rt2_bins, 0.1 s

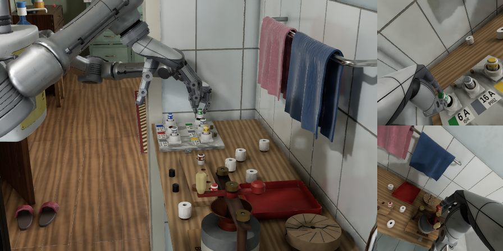R 536 -288 1168, 0 0 -100, 100 0 0, 104, tips 9 -10 133, 25 112 135, 7 113 135, -11 113 131. L 598 547 862, 0 0 -100, -99 -11 0, 8, tips 16 -32 134, 17 -64 135, 7 -49 68, -11 -47 60. Base. Camera 625 -1321 1492, -4 94 -35, 100 4 0

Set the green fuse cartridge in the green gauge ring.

0 128 128 128 128 128 128 0 128 128 128 128 128 128 128 128 128 128 128 128 128 128 126 128 128 128 255 128 128 128 128 128 128 128 128 128 128 128 128 128 128 128
